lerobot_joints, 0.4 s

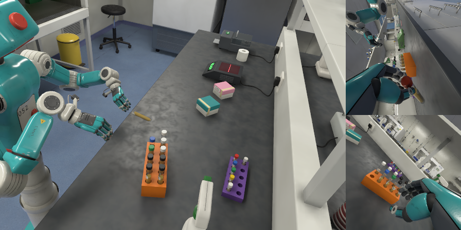R joints 69 40 -43 128 43 -95 65, 376 -78 182, 27 22 -94, 96 0 28, 25, tips 10 13 82, 13 48 82, 3 48 83, -8 48 81, -18 50 72. L joints 4 43 12 114 91 -62 -88, 355 195 66, 71 -16 -69, -8 95 -30, 11, tips 9 -18 82, 14 -39 83, 2 -39 83, -8 -33 81, -18 -35 72. Torso joints 379. Camera 603 -571 684, -6 78 -62, 98 15 11
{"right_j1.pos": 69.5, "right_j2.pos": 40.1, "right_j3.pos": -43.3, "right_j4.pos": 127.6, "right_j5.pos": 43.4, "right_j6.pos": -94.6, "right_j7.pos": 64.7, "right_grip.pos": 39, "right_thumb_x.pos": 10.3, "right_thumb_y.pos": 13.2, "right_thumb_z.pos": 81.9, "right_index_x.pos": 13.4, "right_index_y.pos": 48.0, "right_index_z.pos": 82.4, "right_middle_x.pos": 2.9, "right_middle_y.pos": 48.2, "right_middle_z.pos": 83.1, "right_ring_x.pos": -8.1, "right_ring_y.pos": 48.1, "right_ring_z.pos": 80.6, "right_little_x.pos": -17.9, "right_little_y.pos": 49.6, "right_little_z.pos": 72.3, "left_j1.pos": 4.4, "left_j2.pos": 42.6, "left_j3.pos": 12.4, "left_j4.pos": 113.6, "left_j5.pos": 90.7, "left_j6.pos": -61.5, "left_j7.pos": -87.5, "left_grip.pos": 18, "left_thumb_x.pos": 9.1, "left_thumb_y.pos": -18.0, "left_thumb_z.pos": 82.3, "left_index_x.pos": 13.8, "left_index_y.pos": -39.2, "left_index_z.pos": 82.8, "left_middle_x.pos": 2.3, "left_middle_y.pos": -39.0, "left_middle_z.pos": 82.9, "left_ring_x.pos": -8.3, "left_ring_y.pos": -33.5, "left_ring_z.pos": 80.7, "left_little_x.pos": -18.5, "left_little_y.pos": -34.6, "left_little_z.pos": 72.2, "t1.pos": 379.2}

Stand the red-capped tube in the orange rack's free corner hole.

{"right_j1.pos": 69.5, "right_j2.pos": 40.1, "right_j3.pos": -43.3, "right_j4.pos": 127.6, "right_j5.pos": 43.4, "right_j6.pos": -94.6, "right_j7.pos": 64.7, "right_grip.pos": 38, "right_thumb_x.pos": 10.2, "right_thumb_y.pos": 13.3, "right_thumb_z.pos": 81.9, "right_index_x.pos": 13.5, "right_index_y.pos": 48.0, "right_index_z.pos": 82.4, "right_middle_x.pos": 2.2, "right_middle_y.pos": 47.6, "right_middle_z.pos": 83.6, "right_ring_x.pos": -8.1, "right_ring_y.pos": 47.4, "right_ring_z.pos": 80.6, "right_little_x.pos": -17.9, "right_little_y.pos": 49.8, "right_little_z.pos": 72.3, "left_j1.pos": 10.7, "left_j2.pos": 40.0, "left_j3.pos": 5.7, "left_j4.pos": 120.8, "left_j5.pos": 77.2, "left_j6.pos": -57.2, "left_j7.pos": -55.7, "left_grip.pos": 0, "left_thumb_x.pos": 10.3, "left_thumb_y.pos": -28.6, "left_thumb_z.pos": 79.7, "left_index_x.pos": 13.3, "left_index_y.pos": -31.9, "left_index_z.pos": 80.1, "left_middle_x.pos": 2.5, "left_middle_y.pos": -36.1, "left_middle_z.pos": 81.7, "left_ring_x.pos": -8.3, "left_ring_y.pos": -33.5, "left_ring_z.pos": 80.7, "left_little_x.pos": -18.4, "left_little_y.pos": -34.7, "left_little_z.pos": 72.2, "t1.pos": 379.2}
